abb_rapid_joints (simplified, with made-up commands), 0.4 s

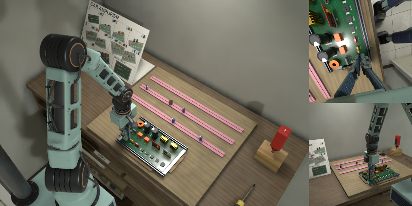R joints -36 26 -21 132 22 25 87, 364 100 60, 0 0 -100, -100 1 0, 4. Torso joints 381. Base. Camera -132 -469 1170, 49 41 -77, 63 -77 0
MoveAbsJ [-35.8,26.1,-21.2,132.3,22.2,24.9,86.8], v10, fine, tool0;
g_MoveTo 4.0;
Set_torso [380.6];
Set_base [0.0,0.0,0.0];

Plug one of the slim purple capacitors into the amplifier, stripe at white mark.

MoveAbsJ [-36.3,25.6,-21.6,132.4,21.9,25.2,87.2], v10, fine, tool0;
g_MoveTo 15.0;
Set_base [0.1,0.0,0.0];
